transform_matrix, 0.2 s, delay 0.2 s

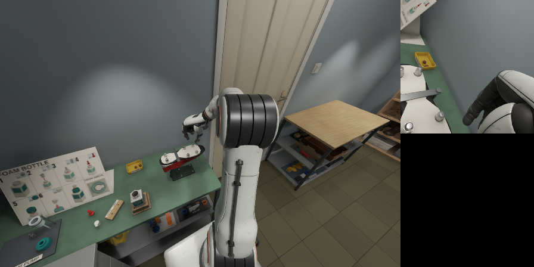R 605 -139 248, 3 4 -100, 82 56 4, 21, tips 21 37 177, 22 96 178, 9 62 106, -14 57 94, -31 55 85. Base. Camera 16 116 835, 67 -36 -65, -47 -88 0
matrix: -0.565 0.825 0.029 0.605 0.825 0.564 0.035 -0.139 0.013 0.044 -0.999 0.248; gripper: 0.021; thumb: 0.021 0.037 0.177; index: 0.022 0.096 0.178; middle: 0.009 0.062 0.106; ring: -0.014 0.057 0.094; little: -0.031 0.055 0.085
base: 0.000 0.000 0.000

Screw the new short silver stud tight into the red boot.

matrix: -0.736 0.676 0.034 0.605 0.677 0.734 0.044 -0.139 0.005 0.056 -0.998 0.243; index: 0.021 0.096 0.178; ring: -0.014 0.057 0.093; little: -0.030 0.055 0.085
